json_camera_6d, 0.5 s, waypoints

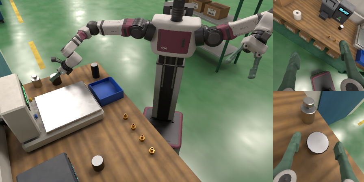R -515 -103 1213, -76 39 53, 17 -67 73, 86. L 408 -89 746, -52 86 -1, -85 -51 -10, 100. Camera 1656, 0 -74 -67
{"right": {"position": [-0.515, -0.103, 1.213], "rotation": [-0.634, -0.637, -0.438, 0.166, -0.665, 0.728], "gripper": 0.086}, "left": {"position": [0.408, -0.089, 0.746], "rotation": [0.091, 0.047, -0.995, -0.852, -0.513, -0.103], "gripper": 0.100}}

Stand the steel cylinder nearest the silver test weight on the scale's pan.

{"right": {"position": [-0.539, -0.085, 1.235], "rotation": [-0.632, -0.638, -0.440, 0.165, -0.665, 0.728], "gripper": 0.071}, "left": {"position": [0.408, -0.089, 0.746], "rotation": [0.092, 0.047, -0.995, -0.853, -0.512, -0.103], "gripper": 0.100}}
